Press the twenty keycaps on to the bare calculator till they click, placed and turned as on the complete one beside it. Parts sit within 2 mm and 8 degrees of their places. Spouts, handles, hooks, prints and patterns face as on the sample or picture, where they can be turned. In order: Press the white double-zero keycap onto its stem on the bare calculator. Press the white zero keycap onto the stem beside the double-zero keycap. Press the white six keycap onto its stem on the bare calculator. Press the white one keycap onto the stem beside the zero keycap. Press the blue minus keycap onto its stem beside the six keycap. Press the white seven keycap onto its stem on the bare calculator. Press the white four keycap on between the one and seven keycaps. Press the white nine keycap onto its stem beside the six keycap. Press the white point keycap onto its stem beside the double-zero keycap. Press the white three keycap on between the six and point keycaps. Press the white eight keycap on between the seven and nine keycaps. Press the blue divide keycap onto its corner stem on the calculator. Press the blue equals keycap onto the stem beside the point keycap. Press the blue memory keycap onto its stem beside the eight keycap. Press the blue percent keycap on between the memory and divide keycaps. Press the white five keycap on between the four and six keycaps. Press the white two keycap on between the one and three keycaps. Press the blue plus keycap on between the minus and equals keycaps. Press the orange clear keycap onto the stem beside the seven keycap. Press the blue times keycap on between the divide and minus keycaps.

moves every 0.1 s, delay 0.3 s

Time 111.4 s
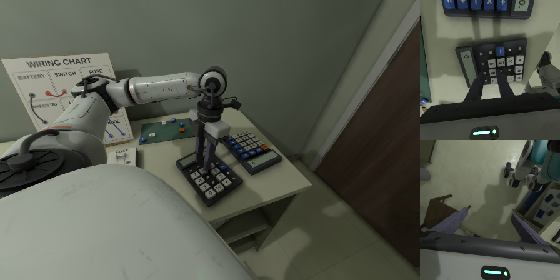C540 R609530191500600500434500575128e569489133 L491595339489599491563500422035e424541343 E549540

L496496554505492496500
L497498555505491496500
L497500556505491496500
L497501556506491496500
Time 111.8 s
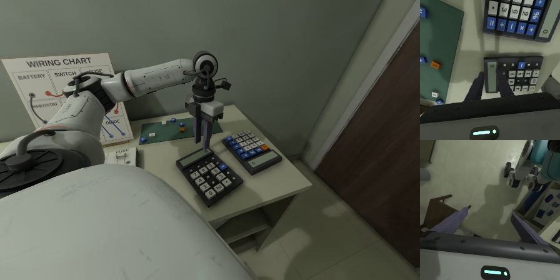C540 R609530191500600500434500575128e570489132 L489593359495600494571500430035e422540342 E549540

L497502556506491496500
L496503556506492496500
L497505556507492497500
L498506556507491497500
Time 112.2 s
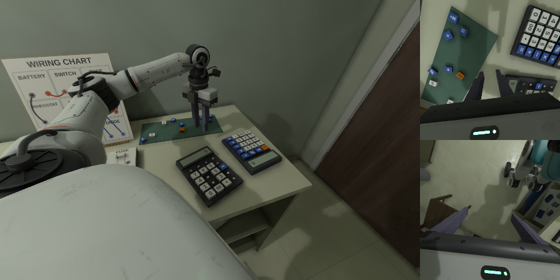C540 R609530191500600500434500575128e570489132 L487593386502600501581499442035e426541344 E549540

L498508554507492497500
L497511548506493498500
L498512539505494499500
L500512526504496499500
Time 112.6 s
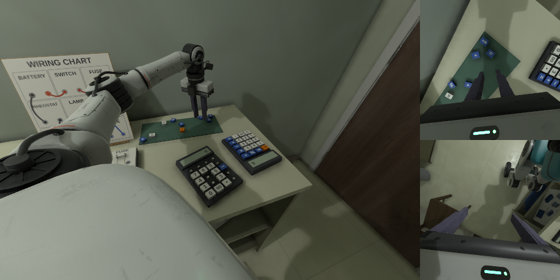C540 R609530191500600500434500575128e569489132 L486595408506599509587499451035e432541346 E549540

L501510514503498499500
L500506506502499500500
hold
hold
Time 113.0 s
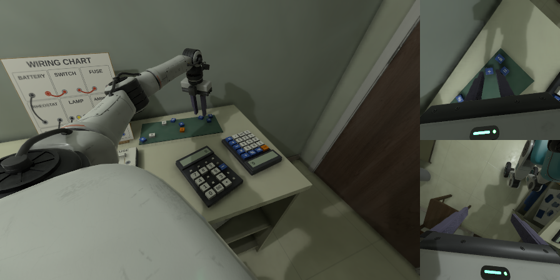C540 R609530191500600500434500575128e569489132 L485600422507599514591499458035e442542348 E549540

hold
L500505500500501500500
L500509500
L500510500500501500500
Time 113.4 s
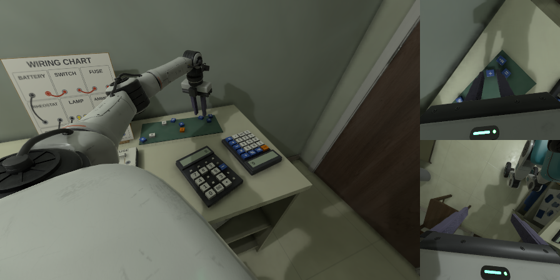C540 R609530191500600500434500575128e569489132 L485601423507599515591500459035e443543348 E549540

L500507500
L500503500
hold
hold
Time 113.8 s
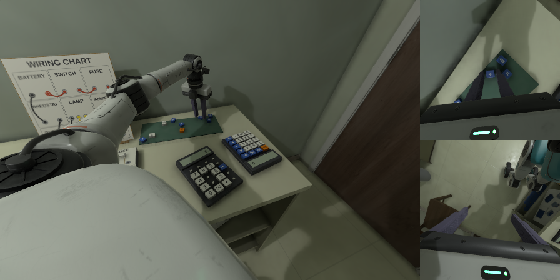C540 R609530191500600500434500575128e569489132 L485604423507599515590500457035e442544348 E549540

L500500500500500500465
hold
hold
hold
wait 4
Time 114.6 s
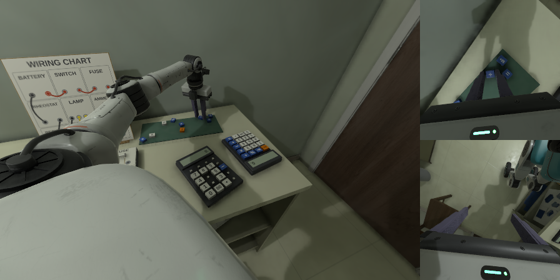C540 R609530191500600500434500575128e569489132 L485605423507599515590500457025e442544348 E549540

L500497500
L500491500
L501485496500503500500
L503482488500510500500
L504484478500517500500
L506487469500524500500e472494494
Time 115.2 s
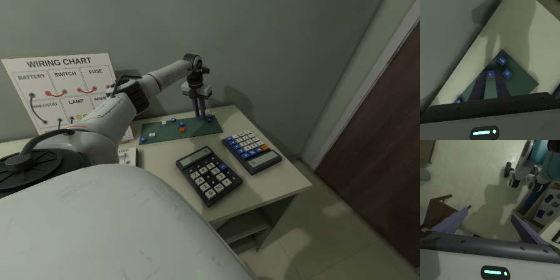C540 R609530191500600500434500575128e569489132 L485602423507599515590500457024e442543348 E549540

L507490463499529500500
L508492460499531500500
L508495459499532500500
L508496459498532500500
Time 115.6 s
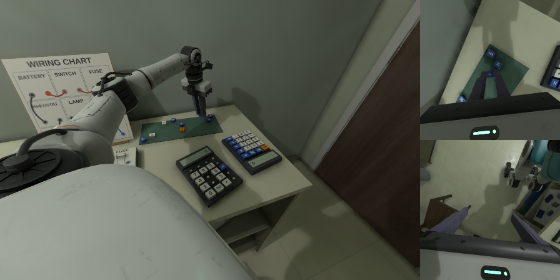C540 R609530191500600500434500575128e569489132 L487596414510598514577501436024e434541346 E549540

L508497459498532500500
L509498458499532500500
L508498459499532500500
L508499460499532500500
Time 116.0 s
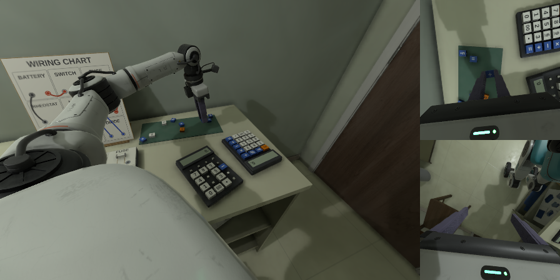C540 R609529191500600500434500575128e569488133 L490593396515599508539501408024e424540343 E549540

L508500460499532500500
L508501459499531500500
L508502459499531500500
L508504460499532500500
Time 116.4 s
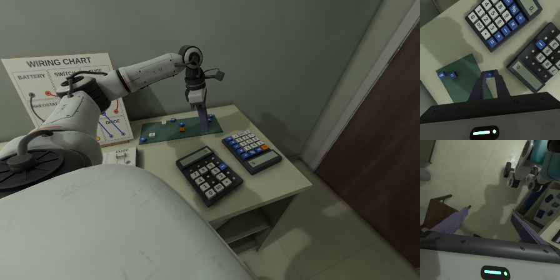C540 R609529191500600500434500575128e569488133 L494592378517599499490501401024e419540341 E549540

L508506463499530500500
L507508468499525500500
L505509475499519500500
L503511484500512500500
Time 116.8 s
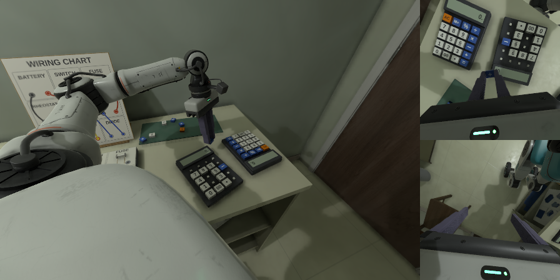C540 R609529191500600500434500575128e569488133 L498593358513599490439501421024e419541341 E549540

L502509492500506500500
L501504497
hold
L499500500500500500500
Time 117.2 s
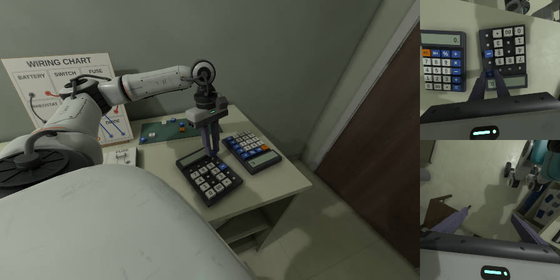C540 R609529191500600500434500575128e569488133 L500598348510599487421500439024e420542341 E549540

hold
L500500500
L500501500
L500504500
